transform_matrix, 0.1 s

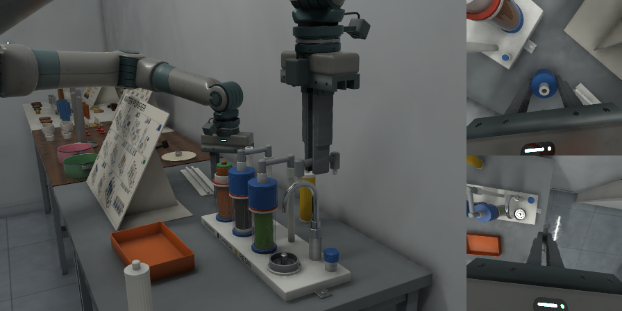R 694 -196 254, 0 0 -100, 30 -95 0, 10. L 624 320 26, 0 0 -100, -88 48 0, 57. Base. Camera 476 -868 468, 13 95 -27, 99 -15 -4
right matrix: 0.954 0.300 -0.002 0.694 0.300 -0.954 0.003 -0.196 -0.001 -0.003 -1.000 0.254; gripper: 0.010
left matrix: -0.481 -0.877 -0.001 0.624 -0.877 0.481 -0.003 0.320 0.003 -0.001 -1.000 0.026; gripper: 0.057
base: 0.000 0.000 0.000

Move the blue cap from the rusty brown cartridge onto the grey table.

right matrix: 0.954 0.300 -0.002 0.694 0.300 -0.954 0.003 -0.196 -0.001 -0.004 -1.000 0.254; gripper: 0.000
left matrix: -0.481 -0.877 -0.002 0.624 -0.877 0.481 -0.004 0.321 0.004 0.000 -1.000 0.026; gripper: 0.070
